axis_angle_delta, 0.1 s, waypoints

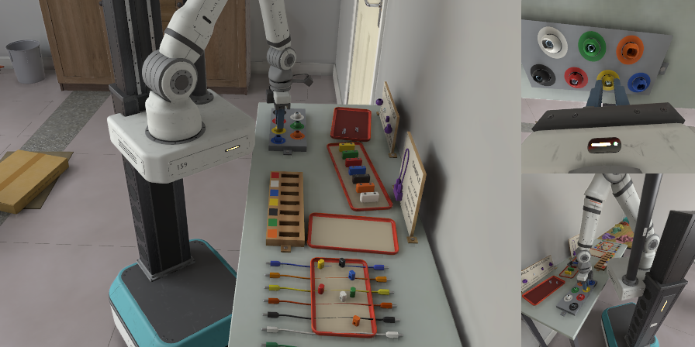R 38 376 49, 0 -1 -100, 88 -47 0, 21. Base. Camera 1222 -523 846, -68 47 -56, 57 82 0

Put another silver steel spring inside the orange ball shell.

position: 0.2 0.3 1.4; rotation: 0.72 -0.62 -0.33 0.5
base: -0.1 0.0 0.0
